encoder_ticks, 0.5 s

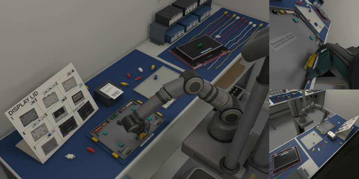R joints -38 43 21 85 -32 90 159, 350 269 31, 0 0 -100, -2 -100 0, 34, tips 13 7 94, 13 71 95, 5 37 53. Torso joints 537. Base. Camera -199 975 1169, 48 -56 -68, -76 -65 0
1614,2534,2284,3017,1687,3069,3863,34,13,7,94,13,71,95,5,37,53,537,0,0,2048

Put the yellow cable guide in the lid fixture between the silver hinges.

1611,2547,2280,3025,1681,3050,3867,19,13,14,94,13,65,95,5,38,53,537,0,0,2048
